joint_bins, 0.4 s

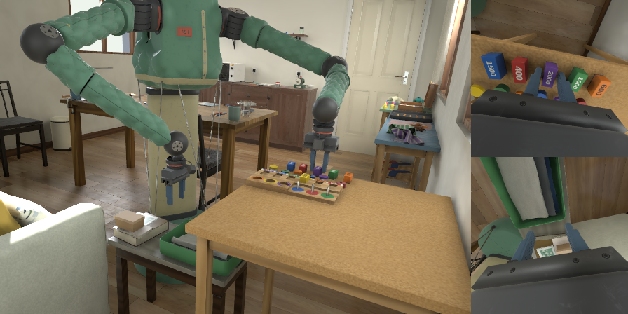R joints 72 45 -122 109 -123 54 45, 567 -223 641, 0 0 -100, 56 -83 0, 60. L joints 65 40 -86 89 70 -77 -8, 815 219 784, 0 0 -100, 84 54 0, 31. Torso joints 758. Base. Camera 1693 -609 1151, -84 47 -28, 47 88 5

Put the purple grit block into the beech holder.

128 128 128 128 128 128 128 138 128 128 128 128 128 128 128 63 128 128 128 128
